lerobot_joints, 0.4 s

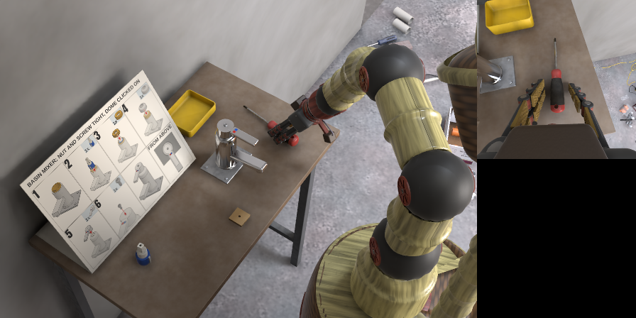R joints 63 -3 78 75 75 17 -104, 359 -478 39, 44 -24 -87, -49 -87 0, 55. Torso joints 266. Base. Camera 171 661 1493, 16 -56 -81, -96 -27 0
{"j1.pos": 63.3, "j2.pos": -3.2, "j3.pos": 78.4, "j4.pos": 74.7, "j5.pos": 74.6, "j6.pos": 17.0, "j7.pos": -104.4, "grip.pos": 42, "t1.pos": 265.6, "forward.pos": 0.0, "left.pos": 0.0, "turn_left.pos": 0.0}

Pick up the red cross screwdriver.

{"j1.pos": 63.3, "j2.pos": -3.4, "j3.pos": 80.6, "j4.pos": 72.8, "j5.pos": 75.8, "j6.pos": 16.8, "j7.pos": -105.6, "grip.pos": 17, "t1.pos": 265.7, "forward.pos": 0.1, "left.pos": -0.1, "turn_left.pos": 0.0}
